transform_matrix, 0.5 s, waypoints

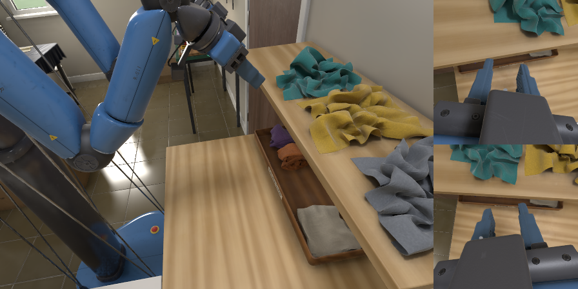R 540 -141 450, 65 16 -74, 24 -97 0, 37. L 546 22 451, 66 -24 -71, -34 -94 0, 37. Base. Camera 416 -601 668, 6 76 -65, 99 -14 -8
right matrix: 0.722 0.239 0.649 0.540 0.176 -0.971 0.162 -0.141 0.669 -0.003 -0.743 0.450; gripper: 0.037
left matrix: 0.664 -0.343 0.664 0.546 -0.244 -0.939 -0.242 0.022 0.707 -0.002 -0.707 0.451; gripper: 0.037
base: 0.000 0.000 0.000

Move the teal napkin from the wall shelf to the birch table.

right matrix: 0.722 0.240 0.649 0.608 0.176 -0.971 0.162 -0.130 0.669 -0.003 -0.743 0.438
left matrix: 0.664 -0.343 0.664 0.646 -0.244 -0.939 -0.242 -0.001 0.707 -0.002 -0.707 0.444
